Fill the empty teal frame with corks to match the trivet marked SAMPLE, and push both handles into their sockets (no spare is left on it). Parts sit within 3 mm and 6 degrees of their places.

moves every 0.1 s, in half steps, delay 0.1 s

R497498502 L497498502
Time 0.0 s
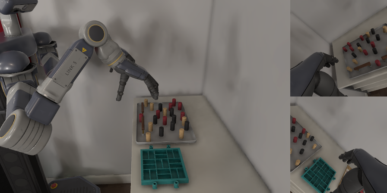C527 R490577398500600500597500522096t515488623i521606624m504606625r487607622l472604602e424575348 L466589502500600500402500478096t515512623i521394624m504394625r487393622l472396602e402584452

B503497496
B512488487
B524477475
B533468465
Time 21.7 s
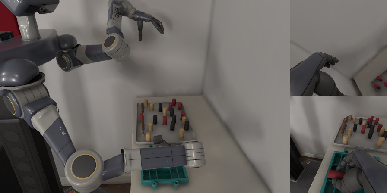C527 R501646391442581504506499600010t514531624i515566625m506544564r490542557l478542552e458603342 L505549517531595509405530510096t515512623i521394624m504394625r487393622l472396602e467550457

R498500501t500497500i500503500
Rt500496500i500501500m500500502r500500502l500500502
Rt501497500m500500506r500499504
Rm500499507r500499503l501498503
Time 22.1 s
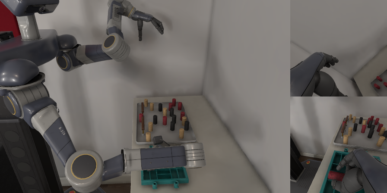C527 R501646390442581504506499600014t514527624i515569625m506544565r490542558l478542553e458603342 L505549517531595509405530510096t515512623i521394624m504394625r487393622l472396602e467550457

Rt501499500m500498504r500497504l500499503
Rm500499503r500498503
R497498502m500500502r500499503l500500502
Rm500500502r500501503l501499503
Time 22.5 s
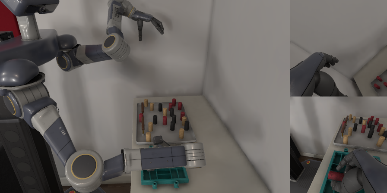C527 R501646391442581504506499600015t515526624i515568625m507543572r490539563l478540557e458603342 L505549517531595509405530510096t515512623i521394624m504394625r487393622l472396602e467550457

Rm500501502
hold
hold
R497482502
R497466506
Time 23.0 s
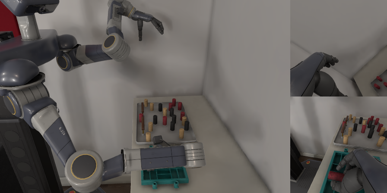C527 R501646391442581504506499600015t515526624i515568625m507543574r490540566l479540559e458603342 L505549517531595509405530510096t515512623i521394624m504394625r487393622l472396602e467550457

R500452523500506500500e507484496
R499446545501512502500e508486498
R500458574500518504500e508500509
R502476598501524506500e509512520
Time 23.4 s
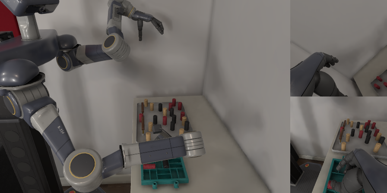C527 R501636398441581508512499599015t515526624i515568625m507543574r490540566l479540559e459601342 L505549517531595509405530510096t515512623i521394624m504394625r487393622l472396602e467550457

R503490612503526505500e510518524
R502496615503528505500e509520527
R501500613501530506500e510518529
R501500613500530504500e511516531
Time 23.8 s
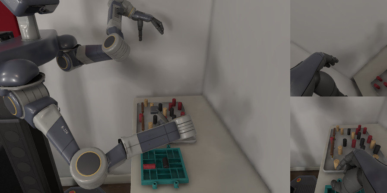C527 R502634423440578521532499595015t515526624i515568625m507543574r490540566l479540559e461604347 L505549517531595509405530510096t515512623i521394624m504394625r487393622l472396602e467550457

R501504613502528503500e513516534
R502510610502528503500e513516539
R501514592502524503500e511514535
R499516570502518503500e507512528
